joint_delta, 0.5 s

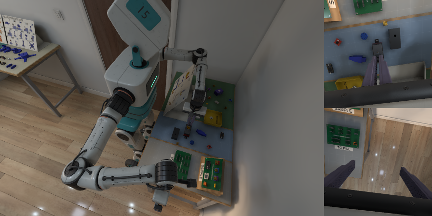R joints 145 87 -126 104 97 -107 17, 358 -482 264, 0 0 -100, 0 -100 0, 128. L joints 96 7 -98 92 96 -82 -6, 409 -37 144, 0 0 -100, -100 1 0, 6. Torso joints 388. Base. Camera 368 -598 971, -16 59 -79, 95 30 3

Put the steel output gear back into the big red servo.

R505496504496504492500500 L479488462488482537499494 T493 B500500500
